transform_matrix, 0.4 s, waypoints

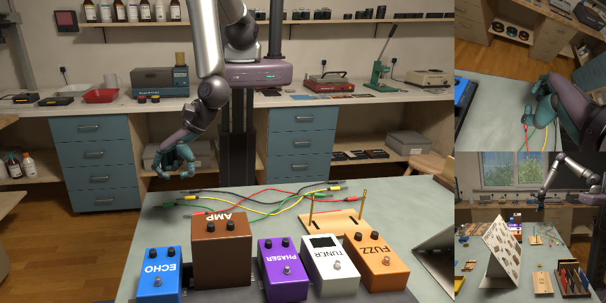R 490 -229 139, 26 4 -96, -31 -94 -12, 16, tips 17 25 106, 17 69 107, 6 43 74, -10 40 66, -22 39 60. Base. Camera 1133 -158 499, -91 8 -41, 10 100 -1
matrix: 0.913 -0.314 0.261 0.490 -0.335 -0.942 0.039 -0.229 0.234 -0.123 -0.964 0.139; gripper: 0.016; thumb: 0.017 0.025 0.106; index: 0.017 0.069 0.107; middle: 0.006 0.043 0.074; ring: -0.010 0.040 0.066; little: -0.022 0.039 0.060
base: 0.000 0.000 0.000

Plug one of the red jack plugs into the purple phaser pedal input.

matrix: 0.624 -0.749 0.225 0.480 -0.739 -0.658 -0.143 -0.199 0.255 -0.076 -0.964 0.102; index: 0.017 0.068 0.107; middle: 0.007 0.043 0.074; ring: -0.010 0.040 0.067
